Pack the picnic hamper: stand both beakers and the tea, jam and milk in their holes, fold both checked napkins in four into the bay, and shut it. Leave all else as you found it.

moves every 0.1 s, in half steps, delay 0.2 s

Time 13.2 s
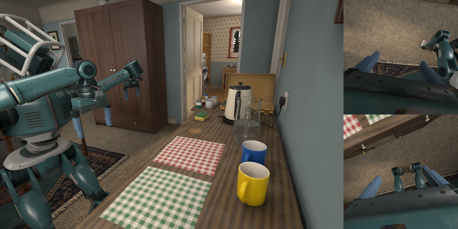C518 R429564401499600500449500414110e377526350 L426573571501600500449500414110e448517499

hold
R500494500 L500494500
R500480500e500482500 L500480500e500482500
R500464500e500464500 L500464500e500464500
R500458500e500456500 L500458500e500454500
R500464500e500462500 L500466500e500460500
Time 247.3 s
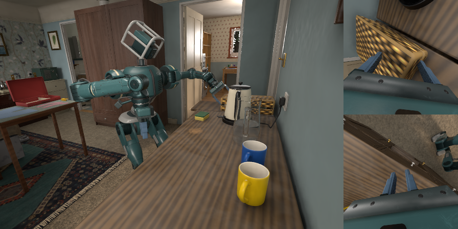C518 R470579416500600500465500594025e401534444 L598582572562574474427566514098e542542659

L482502507
L477498510
L484498507
hold
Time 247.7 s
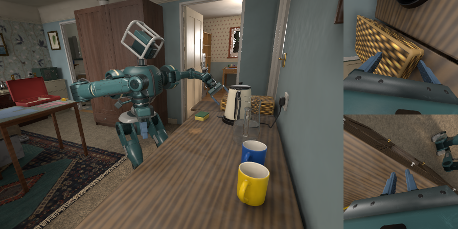C518 R470579416500600500465500594025e401534444 L595583574562574474426566514098e539542660

hold
hold
L494470502500502502500
L488440507e492510505
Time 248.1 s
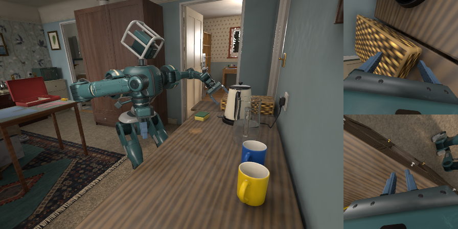C518 R470579416500600500465500594025e401534444 L594583574562574474426566514098e539542661

L487426511e494512502
L491428517e492512507
L496432530
L499434546
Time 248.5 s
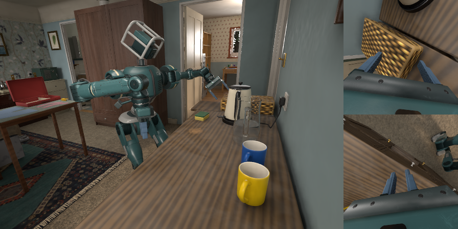C518 R470579416500600500465500594025e401534444 L592571576561575473426566514098e538544661

L502434556
L504440556
L503462536
hold
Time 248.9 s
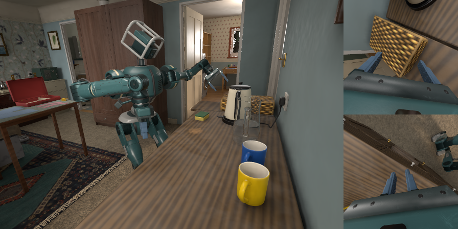C518 R470579416500600500465500594025e401534444 L592556587561575473426566514098e532546665

hold
hold
L500500500
hold
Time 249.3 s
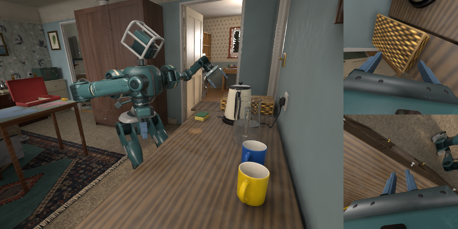C518 R470579416500600500465500594025e401534444 L592554589561575473426566514098e531547665

hold
hold
hold
hold
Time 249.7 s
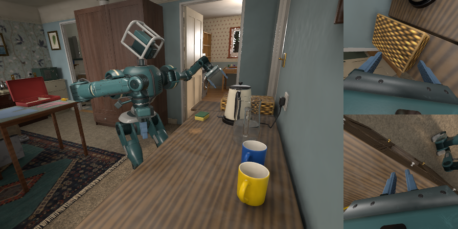C518 R470579416500600500465500594025e401534444 L592554589561575473426566514098e531547665

hold
hold
hold
hold
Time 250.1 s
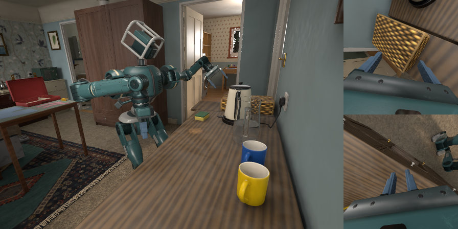C518 R470579416500600500465500594025e401534444 L592554589561575473426566514098e531547665

done
